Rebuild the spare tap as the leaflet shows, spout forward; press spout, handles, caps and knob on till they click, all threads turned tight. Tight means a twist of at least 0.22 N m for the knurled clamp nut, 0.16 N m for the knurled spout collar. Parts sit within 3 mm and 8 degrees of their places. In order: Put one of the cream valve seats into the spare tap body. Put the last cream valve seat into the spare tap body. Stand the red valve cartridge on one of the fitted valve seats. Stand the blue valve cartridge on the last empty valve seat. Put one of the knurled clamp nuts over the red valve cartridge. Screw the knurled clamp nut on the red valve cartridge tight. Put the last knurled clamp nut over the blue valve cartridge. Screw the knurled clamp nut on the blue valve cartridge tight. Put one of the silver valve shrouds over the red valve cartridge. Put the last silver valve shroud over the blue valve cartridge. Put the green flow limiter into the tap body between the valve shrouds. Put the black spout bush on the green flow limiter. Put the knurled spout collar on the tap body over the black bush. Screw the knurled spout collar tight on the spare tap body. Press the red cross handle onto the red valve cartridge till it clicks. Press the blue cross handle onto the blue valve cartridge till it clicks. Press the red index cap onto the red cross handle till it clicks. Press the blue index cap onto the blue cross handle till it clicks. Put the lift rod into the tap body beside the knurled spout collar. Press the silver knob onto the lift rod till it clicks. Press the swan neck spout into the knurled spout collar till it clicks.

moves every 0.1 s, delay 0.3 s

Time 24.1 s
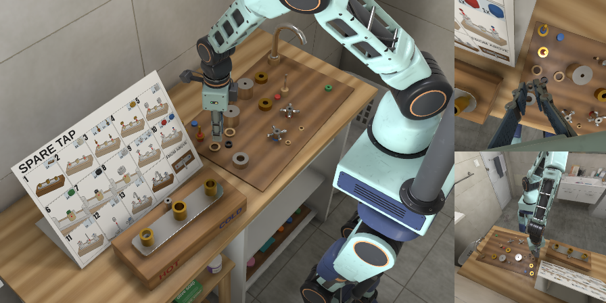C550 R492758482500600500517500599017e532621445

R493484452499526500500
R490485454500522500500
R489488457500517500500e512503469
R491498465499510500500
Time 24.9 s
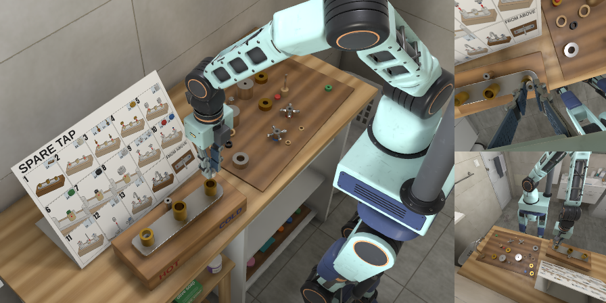C550 R488747443500600500571500570017e546617415

hold
hold
hold
R500501501
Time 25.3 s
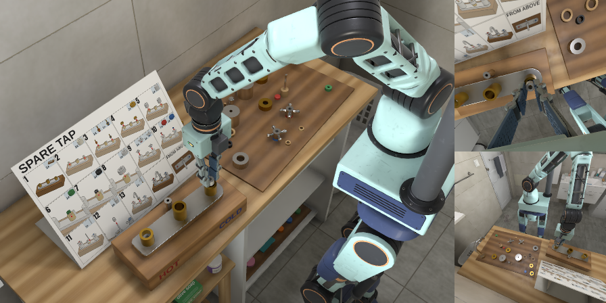C550 R487751442500600500572500570017e544620413

hold
R500502500
R500503500
R500504500
R500505500
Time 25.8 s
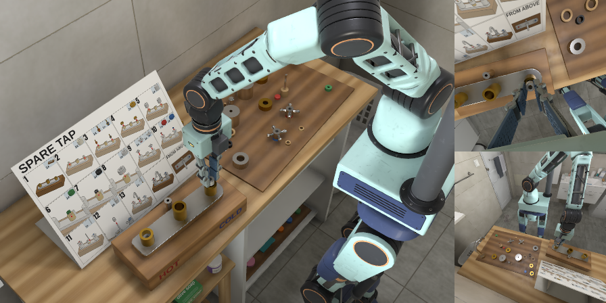C550 R487751442500600500572500570017e544620413

hold
hold
hold
R500501500
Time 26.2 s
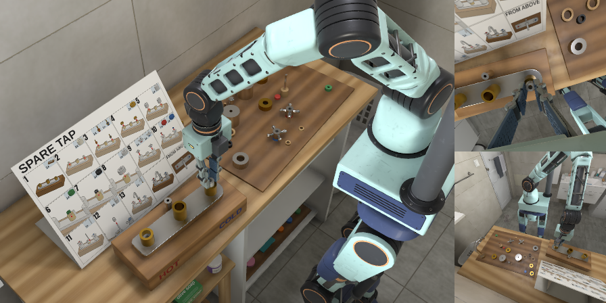C550 R487753442500600500572500570017e543621413

R500503500500500500514
hold
hold
hold
R500498501
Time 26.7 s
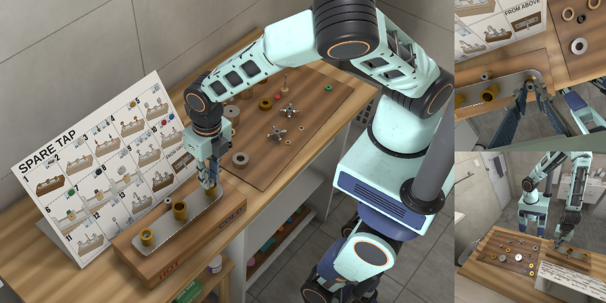C550 R487753442500600500572500570018e542621413

R500490504
R501482510500500500491
R503484526
R504491542
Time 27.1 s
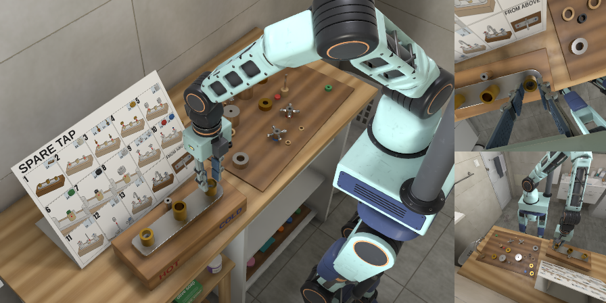C550 R487753442500600500572500570031e542621413

R504498549e489500522
R504502551e485504523
R502504551e483506525
R499505550e482508526
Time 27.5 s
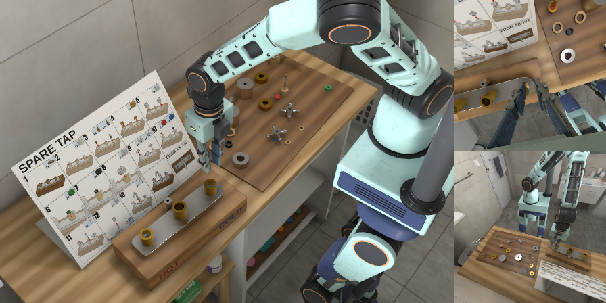C550 R488748450500600500572500570022e543617419

R494506550e480512526
R488506548e478515526
R481506544e477519525
R477508538e478521522
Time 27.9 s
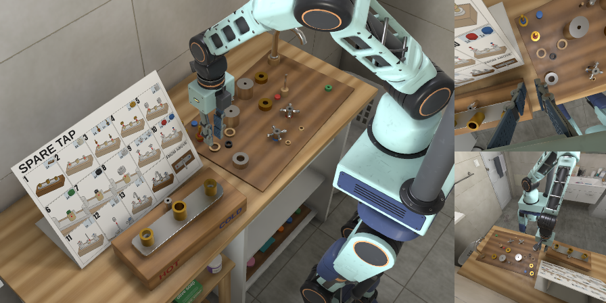C550 R489748473500600500572500570022e536620430

R481514527
R488518516
R494516507
R498511501
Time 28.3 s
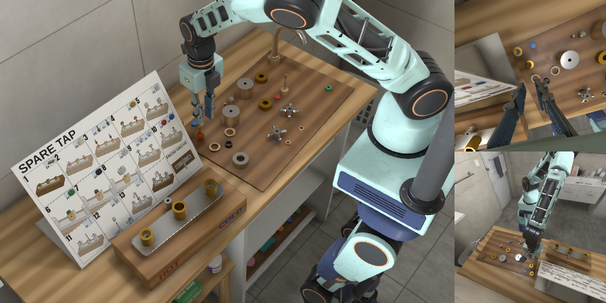C550 R482752495501600500572500570022e526628442

R500505499
R501502500
hold
hold
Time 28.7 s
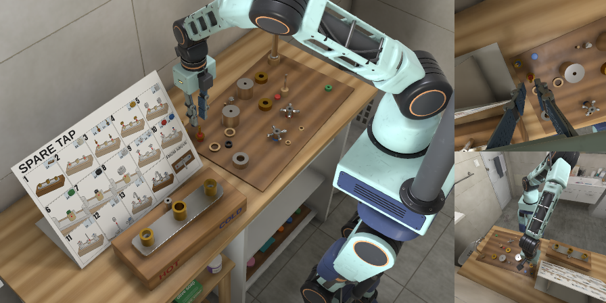C550 R478759499500600500572500570022e521634446

R500508501
R500517502
R500520502
R500519500
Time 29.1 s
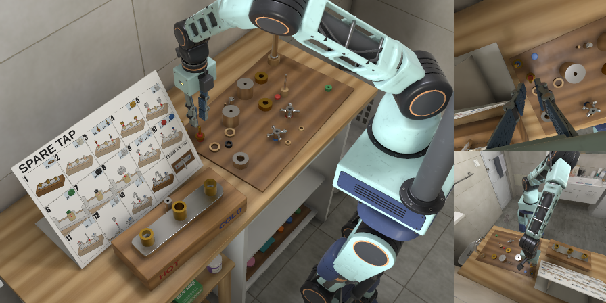C550 R478759499500600500572500570022e521634446

R500514500
R500509500
R500505500
hold
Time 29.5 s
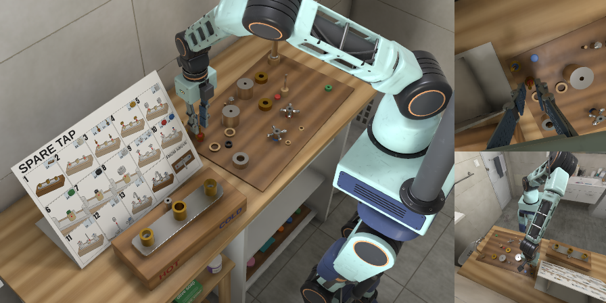C550 R479768499500600500572500570022e518638448

hold
R500499500500500500477
hold
hold
hold
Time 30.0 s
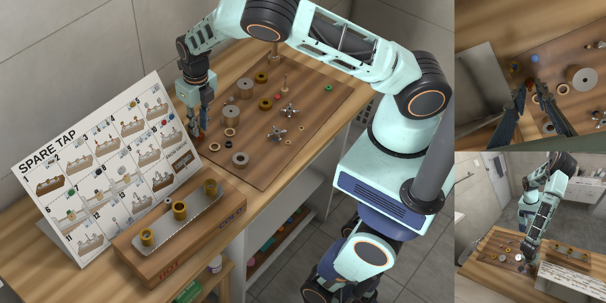C550 R478770499500600500572500570022e518639448

hold
hold
hold
hold
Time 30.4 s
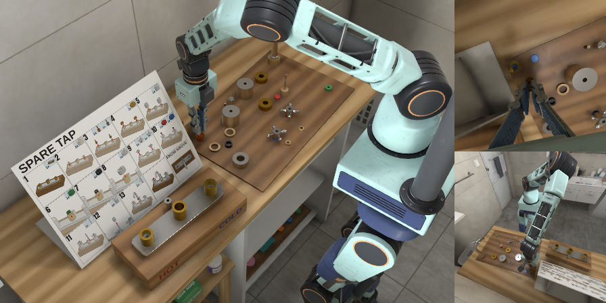C550 R478769499500600500572500570007e518639448

R500487500
R500473499e509486492
R502460496e515479487
R504455490e519474484
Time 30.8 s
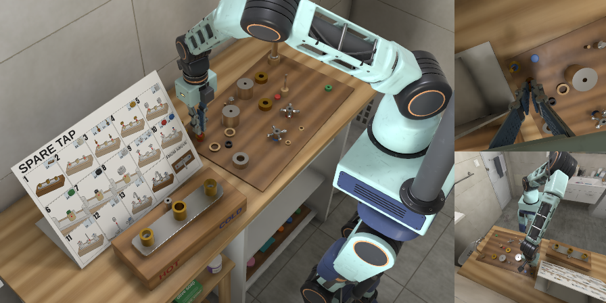C550 R478770499500600500572500570006e518639448

R507460477e522473479
R509470463e523476474
R504483454e520484471
R496491449e515492471
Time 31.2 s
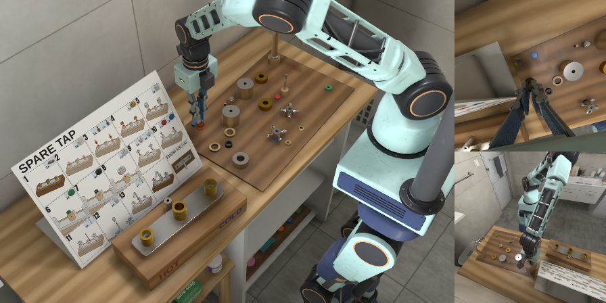C550 R479754497499600500572500570006e524630443

R488495448e510498472
R484494449e507501474
R482494450e506503476
R480494450e505505477
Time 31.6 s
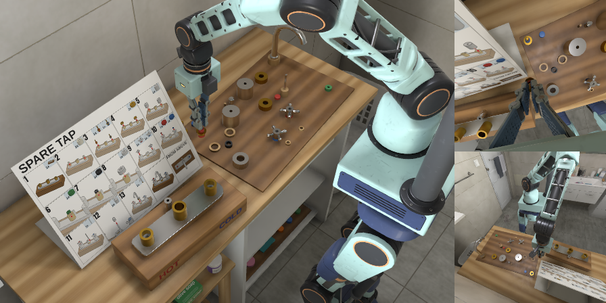C550 R480745478499600500572500570006e533622431

R480494451e503507478
R479494451e503508479
R480494452
R479494452
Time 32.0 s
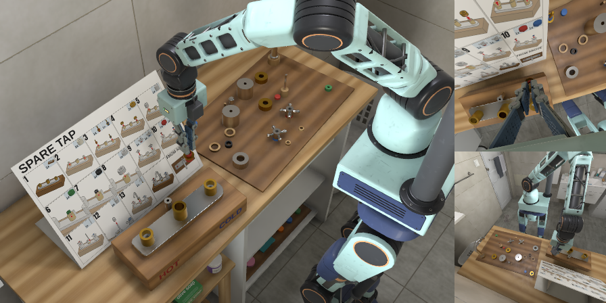C550 R474742459500600501572499570006e536623420

R479494451
R480495452
R480496452e496517483
R481498455e495519484
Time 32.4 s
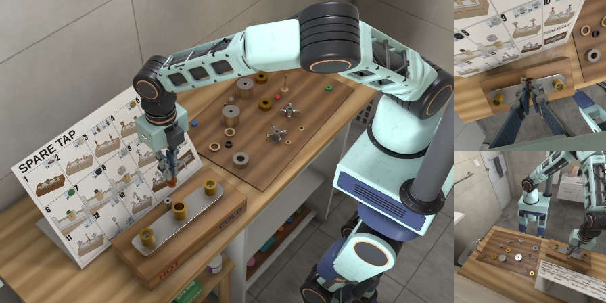C550 R464740437500600500572500570006e537628411

R484506464
R489512475
R494514488
R498511497
